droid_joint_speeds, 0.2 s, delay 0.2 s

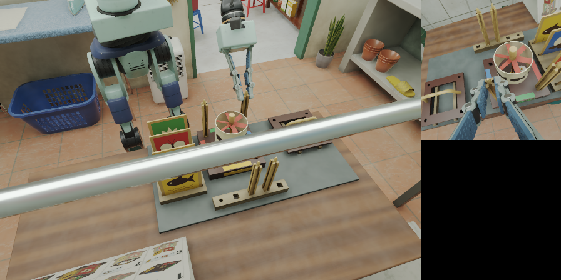R joints -83 50 -52 122 -11 -2 -107, 521 226 977, 66 -12 -74, -18 -98 0, 15. Torso joints 443. Camera 978 -85 1434, -58 26 -77, 42 91 -1

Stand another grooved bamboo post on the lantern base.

[0.01, 0.02, 0.01, 0.00, 0.00, -0.01, 0.01, 1.00, 0.000]
